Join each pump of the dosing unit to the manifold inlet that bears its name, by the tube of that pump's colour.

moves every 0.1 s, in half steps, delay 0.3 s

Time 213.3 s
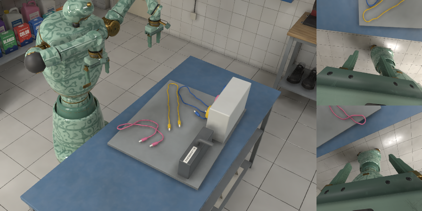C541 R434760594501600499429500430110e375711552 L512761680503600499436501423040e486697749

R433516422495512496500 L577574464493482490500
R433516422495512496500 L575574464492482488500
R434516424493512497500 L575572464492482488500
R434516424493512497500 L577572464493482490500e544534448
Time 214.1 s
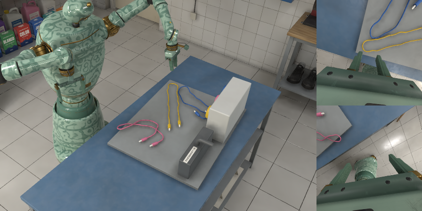C541 R408767563506599492419500441110e338722547 L542791666515599493456500410040e504706732

R433514422493512497500 L536532485495490493500
R433514422493512497500
R439512432493510497500
R451512446494508499500
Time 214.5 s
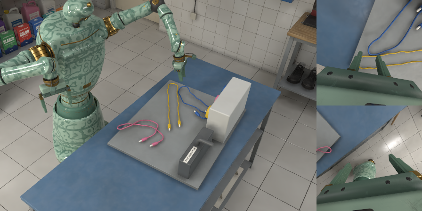C541 R394771547508599487414501448110e321733552 L555804660522597493467501406040e510713719

R471506464
L500500500
R498498497
R498500501
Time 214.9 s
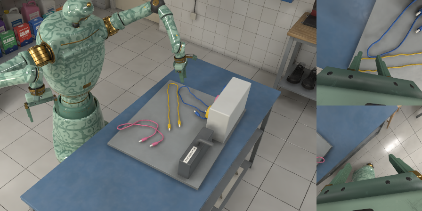C541 R383774533509598483411501454110e311742557 L556805660523597492467500405040e511714718

R498500501
hold
hold
R501496502
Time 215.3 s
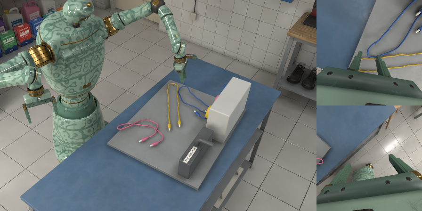C541 R382774532509598483411500454110e310742558 L556805660523597492467500405040e511714718

hold
hold
L500502500
L501520502
L501540502500500500497
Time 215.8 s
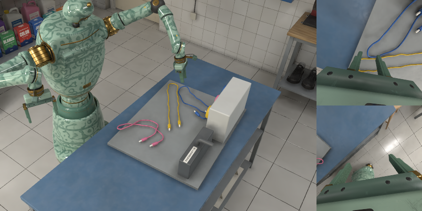C541 R382773533509598483411500454110e310742557 L556805660523597492467500405040e511714718

L499550503
L499550503502502499496
L499538503
L498528501500500500497
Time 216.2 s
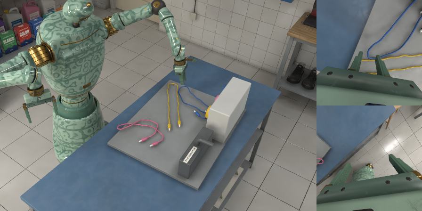C541 R382773533509598483411500454110e310742557 L556811660523597492467500406037e512716716

L500518500
R498500501 L500512500
hold
hold
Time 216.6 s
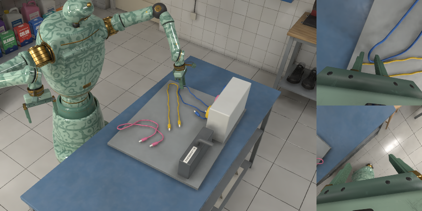C541 R382773532509598483411500454110e310742557 L556819660523597492467501406031e514720713

hold
L498498501500500500476
hold
hold
L500500500
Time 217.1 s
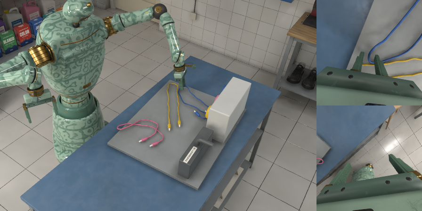C541 R382773533509598483411500454110e310742558 L556820660523597492467500406031e514721713

hold
L500500500500500500497
hold
hold
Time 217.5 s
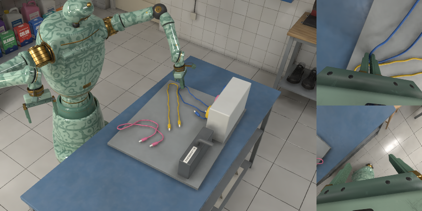C541 R382773533509598483411500454110e310742558 L556820660523597492467500406006e514721713

L500498514500498500507
L499498527
L500498543500496500500
L501498555500494500500
L503498568500492500500
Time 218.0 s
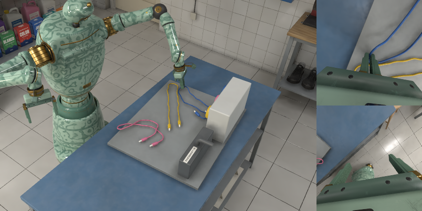C541 R382774532509598483411500454110e310742558 L556820661523597492467501406006e514721713

L502498578500490500500
L501500584500490500500
L501500584500490500500
L500502582500490500500e476516575
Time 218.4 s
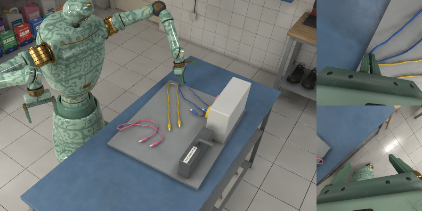C541 R382774532509598483411500454110e310742558 L557819672524597493471500404006e512720723

L503502583500490500500e475524573
L503506583503492501500e473526567
L503508583503490501500e472522558
L502514581502490499500e472518551
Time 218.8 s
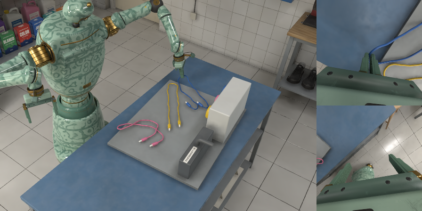C541 R382773532509598483411500454110e310742558 L557820690524597494479499402006e508723739

L502516578500490500500e476504536
L501516569500492500500e483496521
L501516555502494499500e489496512
L501512540502494499500
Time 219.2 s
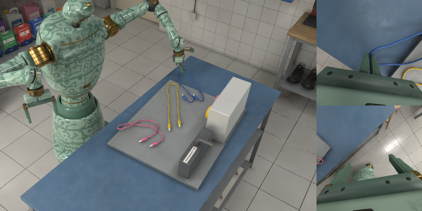C541 R382773532509598483411500454110e310742558 L558822710525597496486500401006e501728754

L500508529
L501502516
L501500504
hold
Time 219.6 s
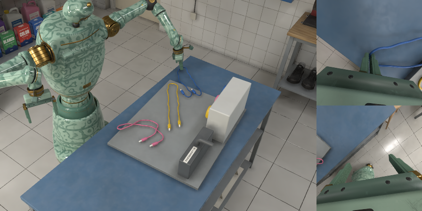C541 R382773533509598483411500454110e310742558 L558825721525597498491500400006e499727756

hold
L498500501500500500529
hold
L500498500
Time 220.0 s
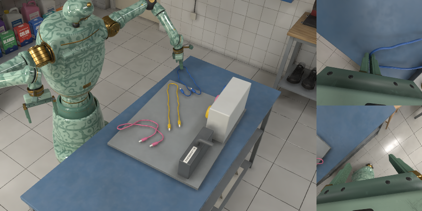C541 R382773533509598483411500454110e310742558 L559825723525597498491500400006e499727756

hold
L500494500
L500474500
L496450498500504500500
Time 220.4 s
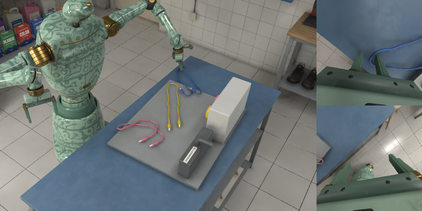C541 R382773533509598483411500454110e310742558 L558825723525597498491500400035e499727756

L489434491500514500500
L484428484500526500500
L482438481500534500500
L479450480499536503500
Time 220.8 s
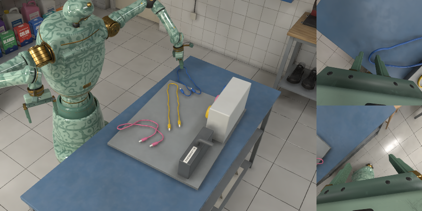C541 R382773533509598483411500454110e310742558 L558820722525597498490500401035e497722756

L478458479499536503500
L480460477500536500500
L480462477500534500500
L480462477500534500500
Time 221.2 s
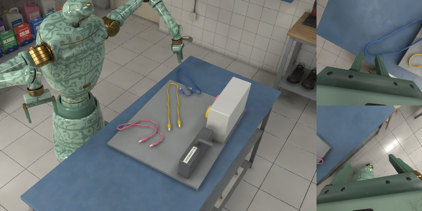C541 R382773533509598483411500454110e310742558 L554807718524597492468500405035e492714758

L482468481500530500500
L487476487500522500500
L494488495
hold
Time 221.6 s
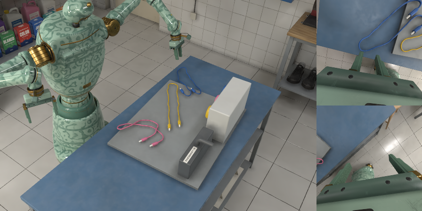C541 R382773533509598483411500454110e310742558 L550798713521597487445500417035e488712760

L498500501498500501500
hold
L500498500500500500500
hold
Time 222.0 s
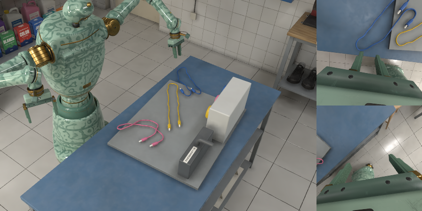C541 R382773533509598483411500454110e310742558 L548795712519597485437501423035e487712761

hold
L498500501
B502501499
B505502497
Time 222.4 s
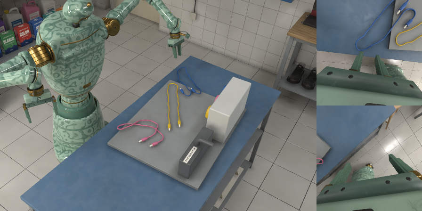C541 R382773533509598483411500454110e310742558 L548795711519597485436500423035e487712761

B509504494
B513506492
B517507490
B520508488
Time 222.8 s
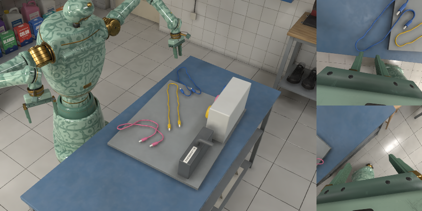C541 R382773532509598483411500455110e310742557 L550795710519597484436500423035e488712760

B523509486
B525510485
B527511484
B528511483
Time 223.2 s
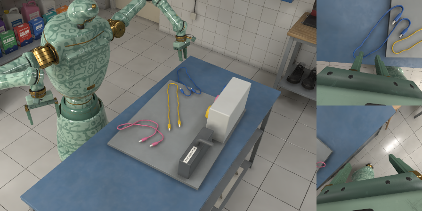C541 R385773529508598482409500458110e314742557 L558795702518597484434500425035e497712755

B529512482
B529512482
B529512482
B528511484
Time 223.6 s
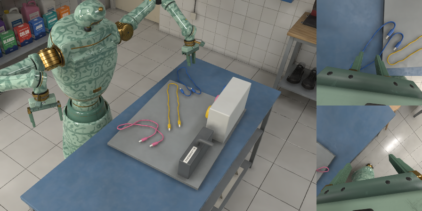C541 R390773524507598482407500462110e319742556 L571795688517597483430500429035e512712744

B527510484
B525510485
B522509486
B519508488
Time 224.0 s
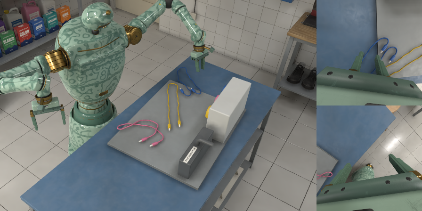C541 R394773519506598482406500467110e325742554 L583795673517597482427500432035e527712732

B516507490
B513505492
B509504495
B505502497
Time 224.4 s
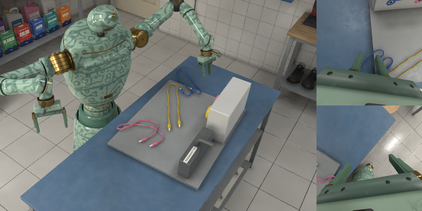C541 R396773515505598481404500471110e329742553 L592795662516597482424500435035e539712722

hold
R499498501499502499500
hold
R500500500500500500500
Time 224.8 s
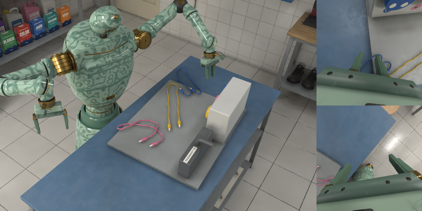C541 R398773513505598481404500472110e331742552 L595796657515597481423500436035e544712718

hold
hold
L497500500500510500500
L494500500499520499500
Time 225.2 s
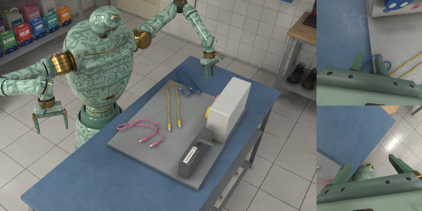C541 R397773513505598481404500473110e331742552 L595795657516597481423500436035e544712718

L493502501499530499500
L492502500499536499500
L490502499499538499500
L490502499497540500500
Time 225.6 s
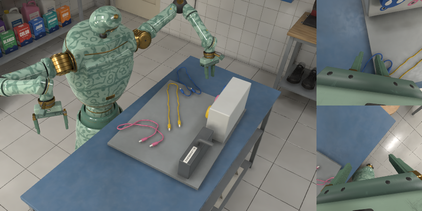C541 R397774513505598481404500473110e331742552 L594796657514597480417500444035e544713719

L492502500497540500500
L492502500499538499500
L492502500499540499500
L490502499497540500500
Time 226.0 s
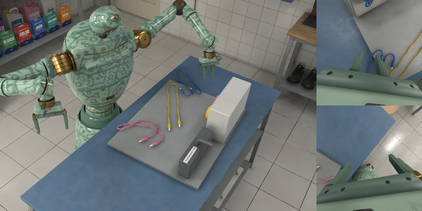C541 R397774513505598481404500473110e331742552 L592796657507597475404500470035e544717722

L492502500497538500500
L492504500499538499500
L490504501499540499500
L490502501499538501500
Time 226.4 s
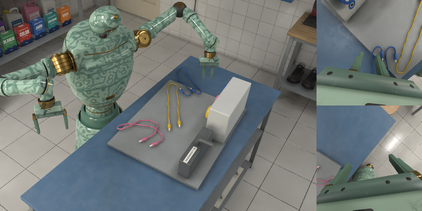C541 R397773513505598481404500473110e331742552 L590797657500596473400500499035e544722723

L489502500499538501500
L492502500497538500500
L492502500497540500500
L492502500500538500500
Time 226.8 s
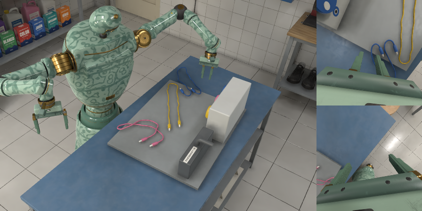C541 R397773513505598481404500473110e331742552 L588798657492596473404500528035e546726724

L490502499500538500500
L490504501499540501500
L492502500497540500500
L492502500497538500500
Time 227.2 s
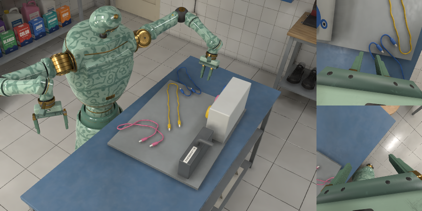C541 R397773513505598481404500473110e331742552 L586799657484596476416500555035e548729723

L489502500499538501500
L490502501500538500500
L492504500500538500500
L492504500499538501500
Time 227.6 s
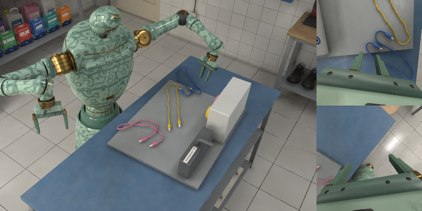C541 R397773513505598481404500473110e331742552 L584799657477595480436500577035e550733721

L492502500499540501500
L492502500499540501500
L490502501500538500500
L489502500500538500500
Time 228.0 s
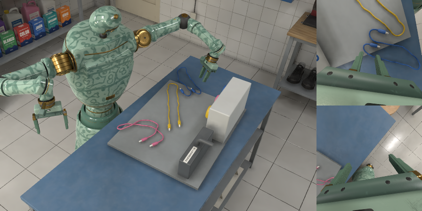C541 R397773513505598481404500473110e331742552 L582800657470595488464500593035e553739718

L490502499501540501500
L492504500500540503500
L492504500499538501500
L490502501499538501500
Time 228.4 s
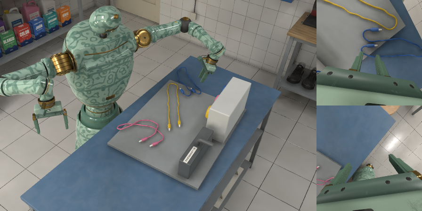C541 R397773513505598481404500473110e331742552 L580801657468595496489500599035e554743717

L490502501501538501500
L490504501501540501500
L492502500500540500500
L490502499500538500500
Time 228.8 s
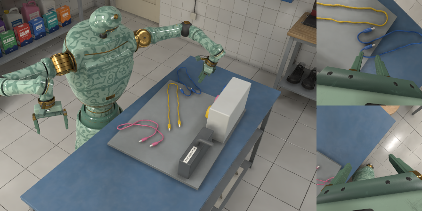C541 R397773513505598481404500473110e331742552 L579802657466594506518501598035e556748714

L489502500501538501500
L490504501501540501500
L490504501501540501500
L490502501501538501500
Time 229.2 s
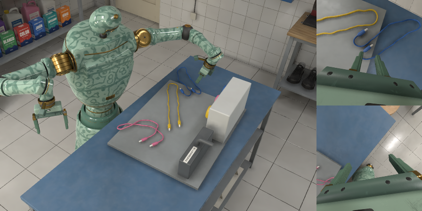C541 R397773513505598481404500473110e331742552 L577802657469594516545500589035e557752711

L492502500501538501500
L492502500501540501500e503500494
L490502501500540500500
L490502501500538500500
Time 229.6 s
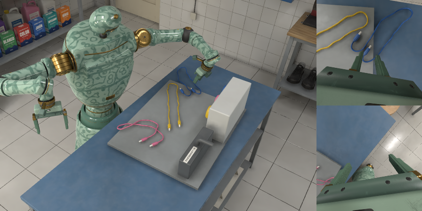C541 R397773513505598481404500473110e331742552 L575803657474593525569500572035e558755708

L492502500501530501500e503498494
L494502500501522501500
L497500500500512500500
hold
